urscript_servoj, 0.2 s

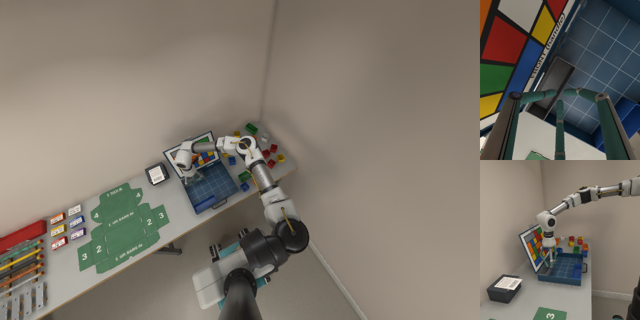R joints 87 11 -110 68 -87 67 52, 578 50 910, 5 1 -100, -99 -9 -5, 18, tips 0 -15 199, 13 8 199, -13 8 200. Torso joints 471. Base. Head -25 60. Camera 40 -33 1979, 44 -21 -87, -43 -90 0
servoj([1.5169, 0.1960, -1.9256, 1.1819, -1.5214, 1.1741, 0.9052])
rq_move(229)
set_thumb([0.000, -0.015, 0.199])
set_index([0.013, 0.008, 0.199])
set_middle([-0.013, 0.008, 0.200])
set_torso([0.471])
set_base([0.000, 0.000, 0.0000])
set_head([-0.4414, 1.0528])

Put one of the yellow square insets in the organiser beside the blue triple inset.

servoj([1.5674, 0.3039, -1.9103, 1.2883, -1.5045, 1.2031, 0.8462])
set_index([0.013, 0.007, 0.199])
set_middle([-0.013, 0.007, 0.200])
set_base([0.000, 0.000, 0.0001])
